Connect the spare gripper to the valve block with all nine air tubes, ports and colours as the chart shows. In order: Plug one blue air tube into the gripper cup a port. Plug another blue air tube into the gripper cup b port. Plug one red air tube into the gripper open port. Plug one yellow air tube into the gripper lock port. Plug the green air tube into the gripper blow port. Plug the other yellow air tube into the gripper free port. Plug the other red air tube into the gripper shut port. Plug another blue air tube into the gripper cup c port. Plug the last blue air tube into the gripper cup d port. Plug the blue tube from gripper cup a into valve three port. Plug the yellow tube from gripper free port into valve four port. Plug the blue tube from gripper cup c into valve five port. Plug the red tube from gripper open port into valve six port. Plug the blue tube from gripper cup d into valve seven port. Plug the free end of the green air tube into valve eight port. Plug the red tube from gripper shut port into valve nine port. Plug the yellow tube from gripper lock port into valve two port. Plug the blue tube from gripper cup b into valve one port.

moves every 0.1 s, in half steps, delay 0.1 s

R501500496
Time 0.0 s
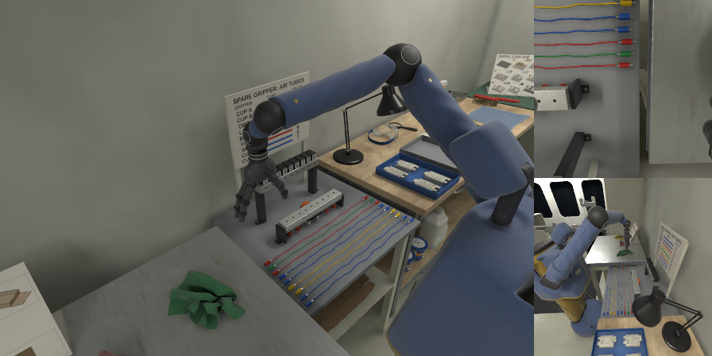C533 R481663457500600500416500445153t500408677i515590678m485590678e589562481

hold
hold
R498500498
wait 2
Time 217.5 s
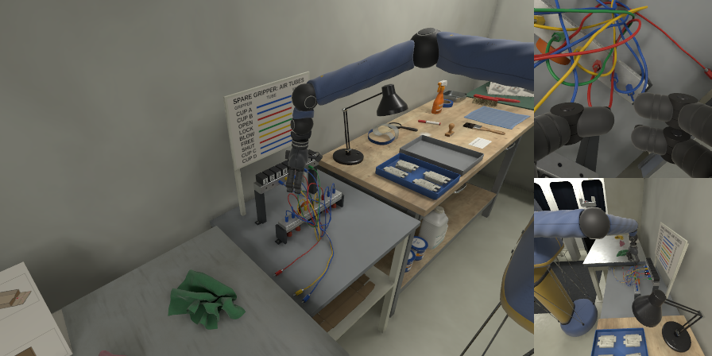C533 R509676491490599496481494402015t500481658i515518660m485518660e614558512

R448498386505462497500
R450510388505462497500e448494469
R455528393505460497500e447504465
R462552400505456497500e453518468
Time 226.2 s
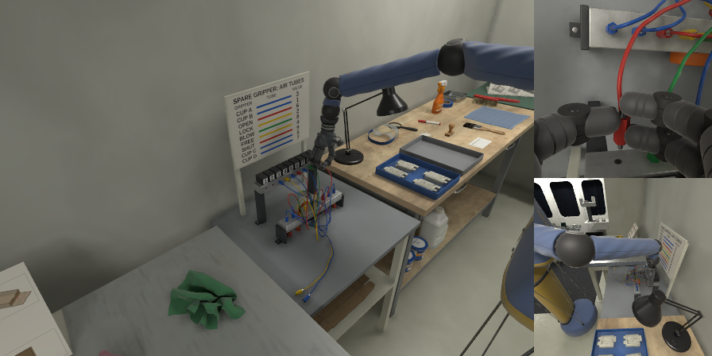C533 R545689553486598487423481439001t500486659i515507661m485513661e651570525

hold
hold
hold
R499498496
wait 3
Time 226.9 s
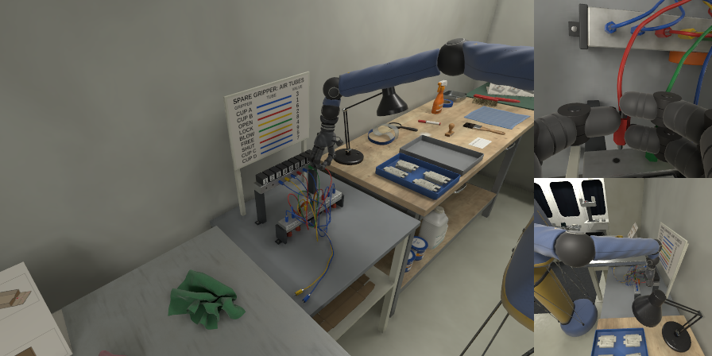C533 R544689553486598487423481439001t500486659i515507661m485513661e651570525

R499496496
hold
hold
R500500500504500503500
R501500504507500505500
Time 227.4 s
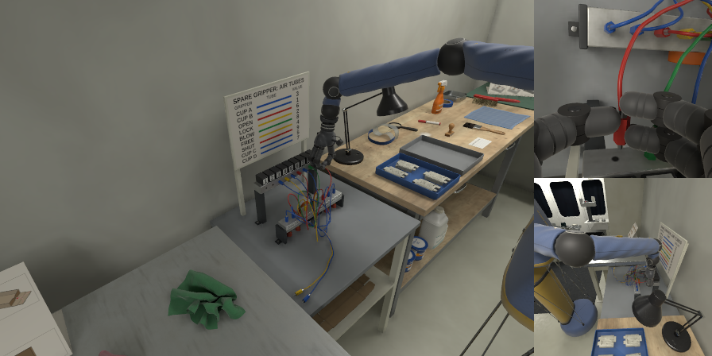C533 R544688553486598487423481439001t500486659i515507661m485513661e651570525

R499500504507500505500
R498500502506500503500
R496500501
R496500501
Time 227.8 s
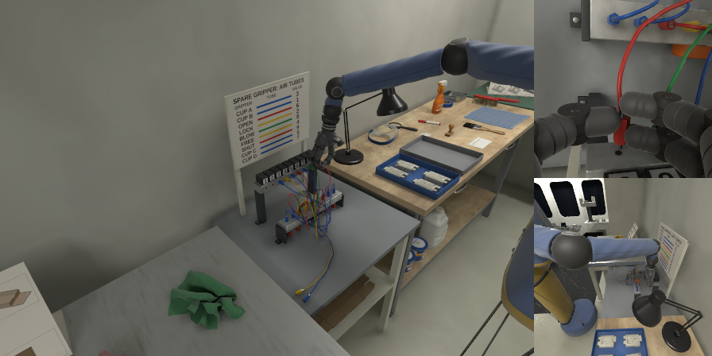C533 R544688555483598491424481438001t500486659i515506661m485513661e654570526

R495500503
R495500505
R493500505
R493500505
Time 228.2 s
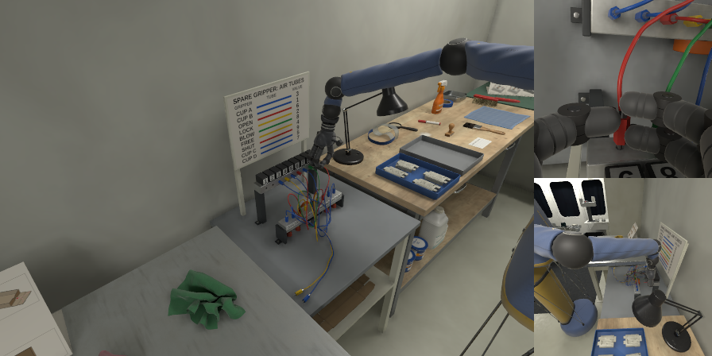C533 R543688556483598491424481438001t500486659i515506661m485513661e652570526

R491498507
R490496509
R488496510
R488496510502502502500t500514491i500488493m500487493
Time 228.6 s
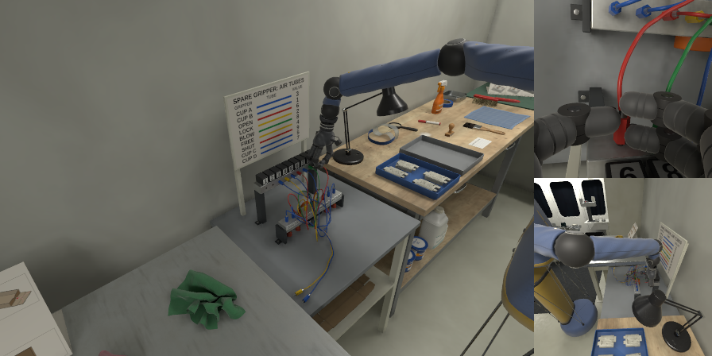C533 R542688557483598491424481438001t500486659i515506661m485513661e650570525

R490498509
hold
hold
R496496499t500513492i500490493m500489493
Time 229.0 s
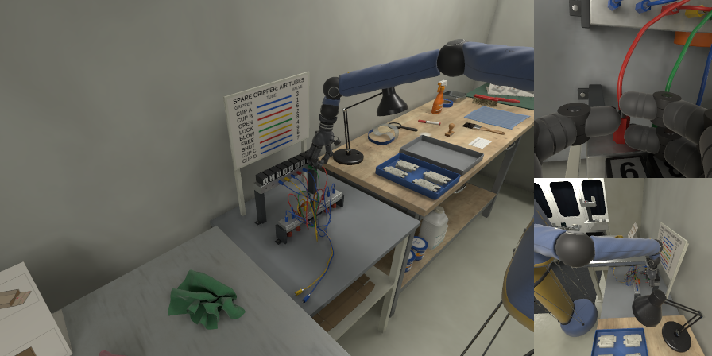C533 R542689558482598491424481438001t500486659i515506661m485512661e650571525

R497496493t500506495i500498496m500495496
R497496491t500498499i500508499m500503498
R497492493t500495500i500511499m500505499
R501476496t500495500i500511500m500506500
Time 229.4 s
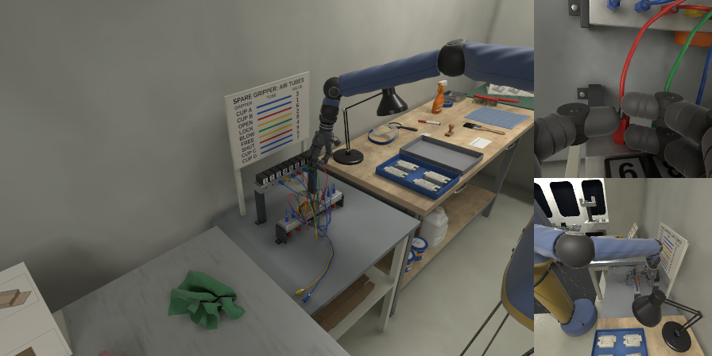C533 R541689558482598492424481438005t500485659i515510660m485513660e651570525

R505462495t500496500i500506501
R503452482500496498500t500499499i500502500m500502500
R496450461500490498500
R480466428502480498500t500501500e508478501
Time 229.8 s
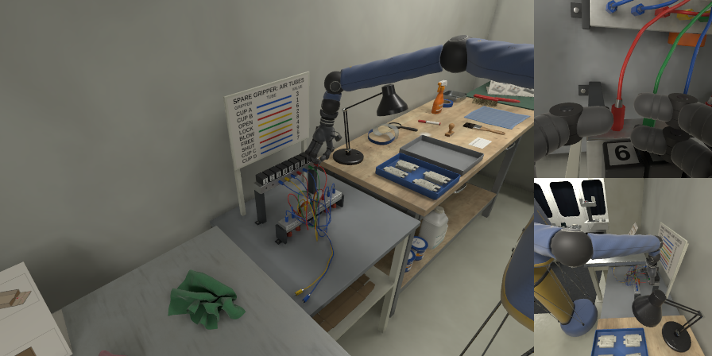C533 R542680555482598492425481437015t500480658i515518660m485518660e653565526

R467484395503472496500e492484499
R459494380501470494500e478494498
R458498375501470496500e477500494
R458496375501470496500e474500496
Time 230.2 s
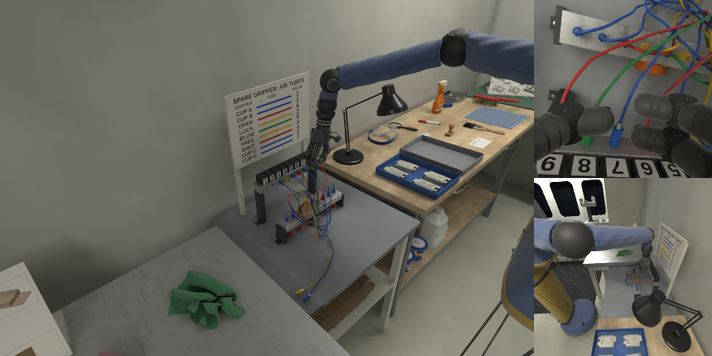C533 R535677533487599491439484423014t500481659i515518660m485518660e646562524

R458494377500468498500e471496493
R460500376501468496500e467502492
R460496378500470498500e465498490
R460500376498468498500e462500487
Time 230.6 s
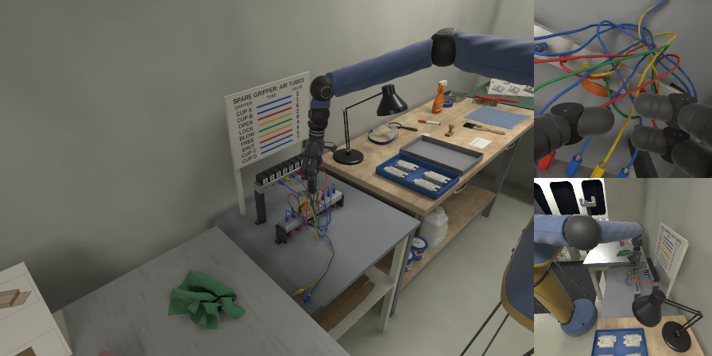C533 R527676507491599490458487410014t500481659i515518660m485518660e633560521

R460496378498468498500
R460498376498470498500
R458496375500470498500
R458498375498468498500e449496475
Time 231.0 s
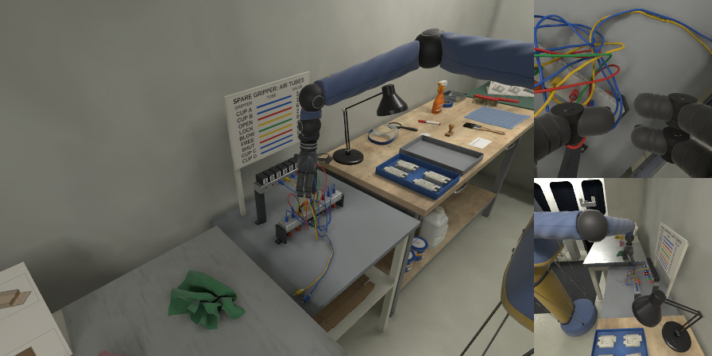C533 R518675480495599488480487403014t500481659i515518660m485518660e617560514

R460500378498468498500
R464512378498468498500
R469528381498466498500
R476552389496464497500
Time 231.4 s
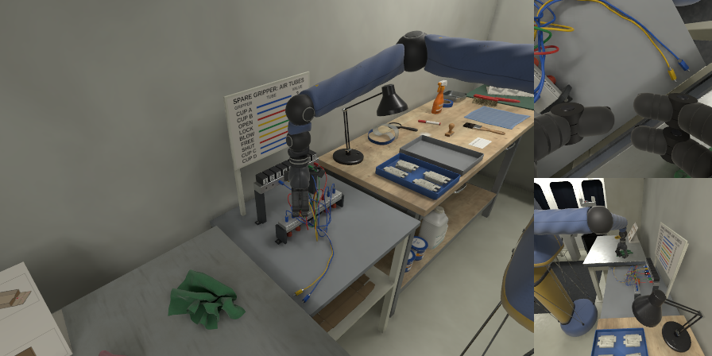C533 R510676454500599487505487401014t500481659i515518660m485518660e599561503

R484572400496464499500e464538474
R496594416496466499500e475548478
R502604427496468499500e485560483
R507612436496470499500e489564482
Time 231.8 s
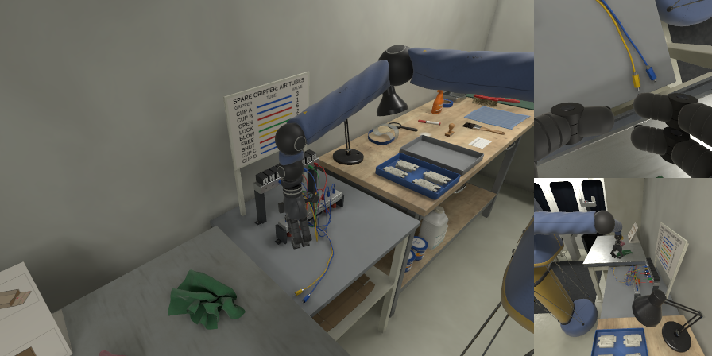C533 R508696432506599484533483407014t500481659i515518660m485518660e586572492

R506612442496472501500e491562482
R505606456498478502500
R505596472498486502500
R502574486500494502500
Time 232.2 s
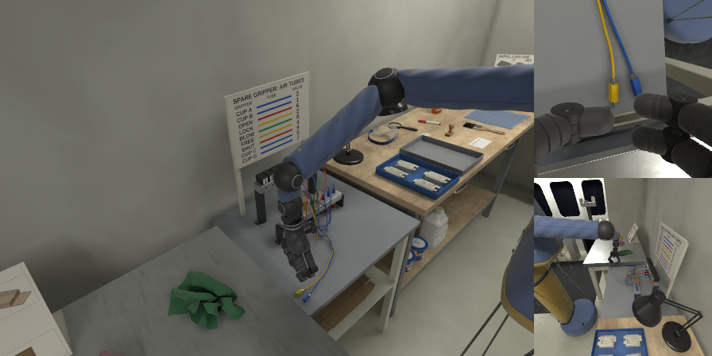C533 R509717423509598483547481414014t500481659i515518660m485518660e580586484

R501552496
R500528498
hold
hold
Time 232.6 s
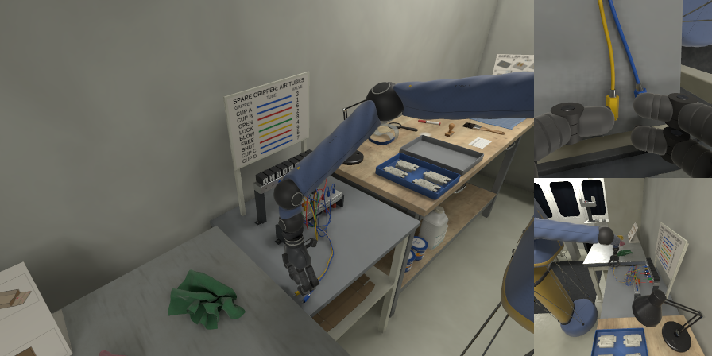C533 R509726422509598483549481415014t500481659i515518660m485518660e580591483

hold
hold
hold
R500506500
R500508500
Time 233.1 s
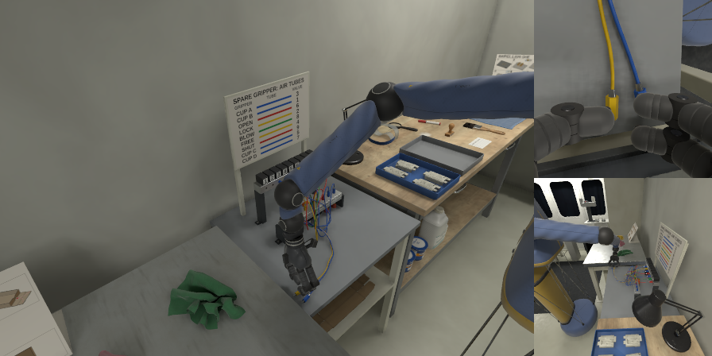C533 R509726422509598483549481415014t500481659i515518660m485518660e580591483

hold
hold
hold
R502520500500496500500
R503538505
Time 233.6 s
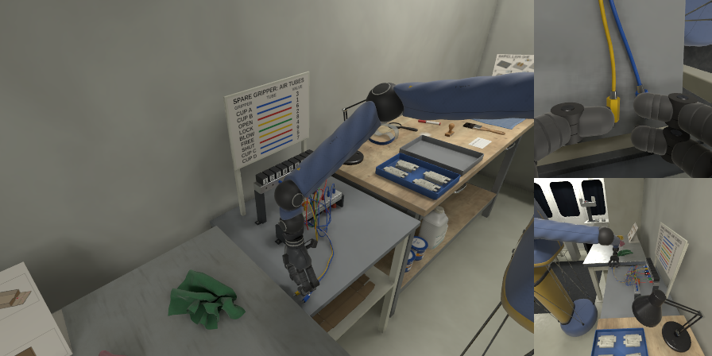C533 R509727422509598483549481415014t500481659i515518660m485518660e580592483

R502538502500496498500
R500524500502498500500
R498516502504500503500
R497514504506500503500
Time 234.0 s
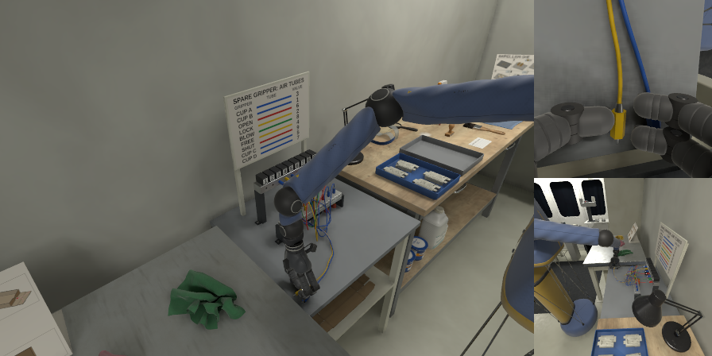C533 R510734423509598484551481416014t500481659i515518660m485518660e580595481

R495508505507500505500
R493504505509500506500
hold
hold
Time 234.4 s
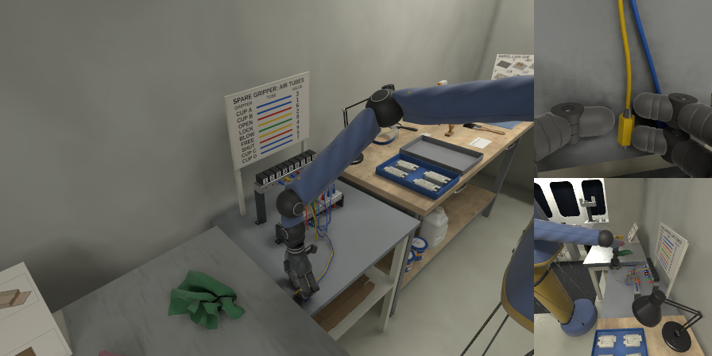C533 R509735425506599489551487415014t500481659i515518660m485518660e579595481

hold
Rt500504500i500496500m500496500
Ri500495500m500495500
Rt500504500
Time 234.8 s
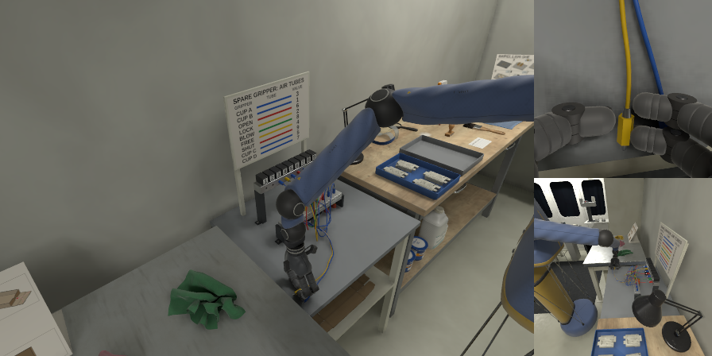C533 R509735425506599489551488415009t500484659i515515660m485515660e579595481

Rt500504500i500495500m500495500
Ri500495500m500500501
Rt500498500i500495500m500501500
Ri500495500
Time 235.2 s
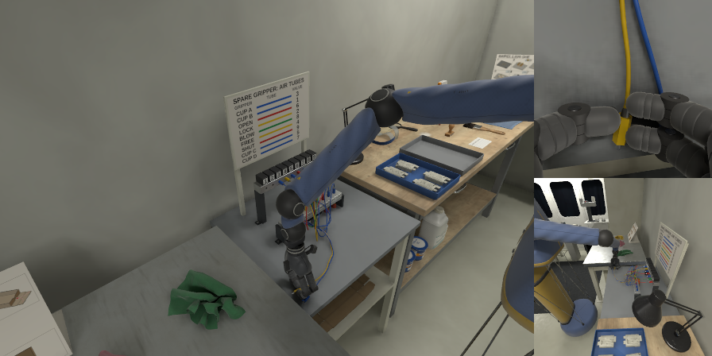C533 R509735425506599489551488415004t500486659i515511661m485514661e579595481

Ri500494500
Ri500495500
Rt500501500i500499500
Rt500504499i500498498m500497499
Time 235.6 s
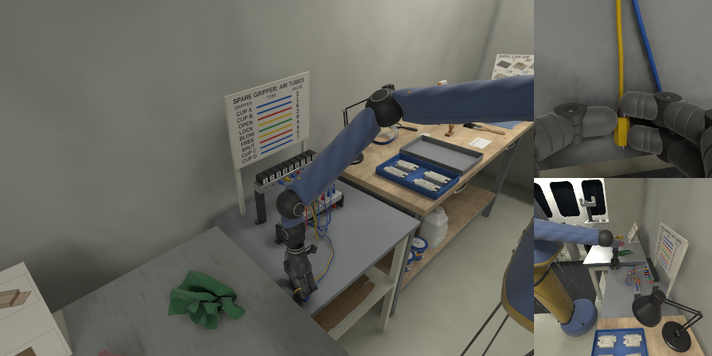C533 R509735425506599489551488415005t500484659i515507661m485515660e579595481

Rt500505498
R498500498
R498490498m500497499
R500480498e521474530
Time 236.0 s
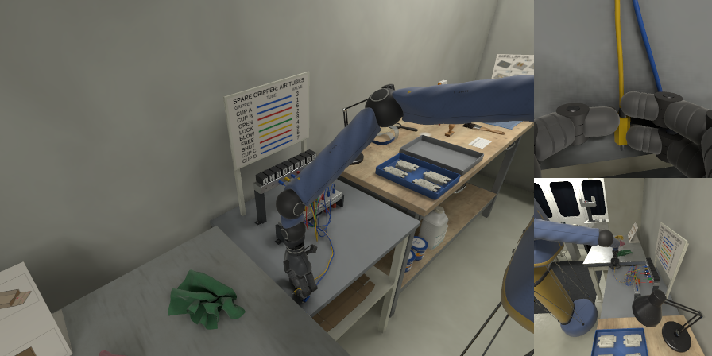C533 R509733425506599489551488415003t500485658i515507660m485514660e579594481

R502466500t500504498i500496498
R504454501m500496498
R504452501t500505498
R504456503i500495497
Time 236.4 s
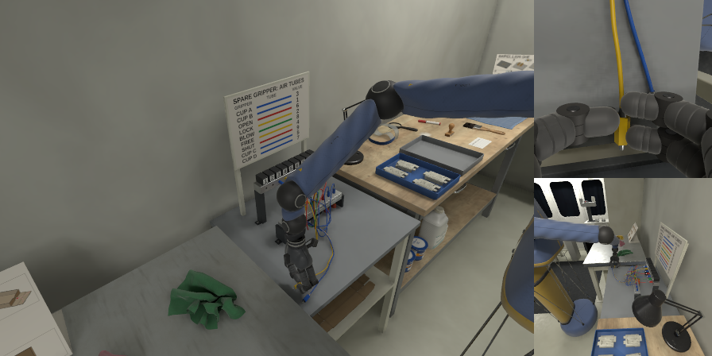C533 R510725425506599489551488415003t500486658i515507661m485513660e580588484

R504474501t500506497m500495498
Ri500494497
hold
Rt500506497
